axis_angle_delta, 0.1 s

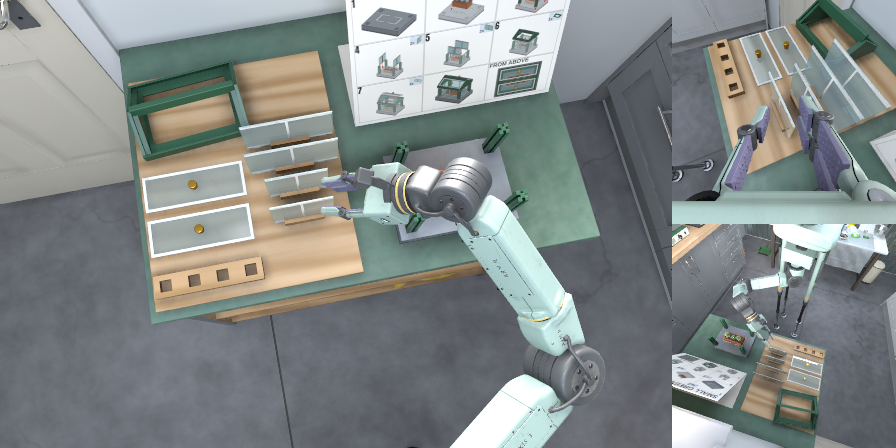R 758 62 167, 20 70 -69, 96 -28 0, 35. Base. Camera 519 84 1035, 22 -2 -98, -8 -100 1

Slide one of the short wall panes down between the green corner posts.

position: 0.3 2.0 -0.7; rotation: 0.03 0.00 1.00 9.1
